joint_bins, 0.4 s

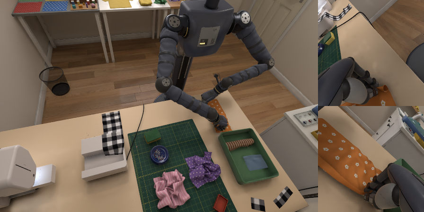R joints 59 23 -90 75 95 -38 -52, 515 10 775, 6 6 -100, 3 100 6, 0, tips 15 39 125, 22 51 126, 3 48 126, -13 47 121, -28 49 109. L joints 50 36 -95 114 54 -47 -11, 311 17 774, 0 8 -100, 3 100 8, 0, tips 14 -37 125, 24 -48 125, 3 -48 126, -13 -47 122, -28 -49 109. Torso joints 728. Base. Camera 874 -573 1677, -54 23 -81, 28 96 8

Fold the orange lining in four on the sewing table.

127 129 128 128 129 128 126 0 127 127 128 128 128 128 128 128 128 128 128 128 128 128 128 127 126 128 126 127 128 128 0 128 128 128 128 128 128 128 128 128 128 128 128 128 128 128 128 128 128 128
